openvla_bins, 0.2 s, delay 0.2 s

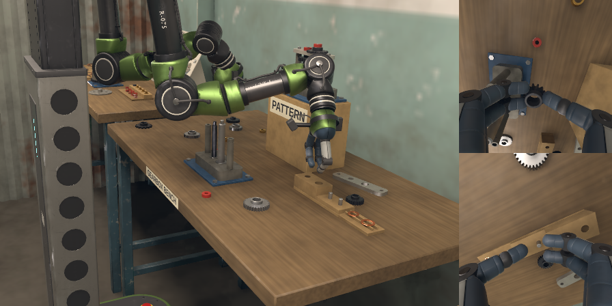R 214 42 1241, -4 94 34, -12 -34 93, 19, tips 0 -18 130, 12 17 130, -12 17 130. L -5 -120 1535, -3 94 33, 87 -14 47, 16, tips 0 17 129, 12 -16 131, -12 -16 131. Base. Camera 529, 3 -95 -32

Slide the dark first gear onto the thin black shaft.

143 145 128 127 146 136 37 128 128 128 128 128 128 128 128 128 120 136 110 128 130 129 1 128 128 128 128 128 128 128 128 128 128 128 128
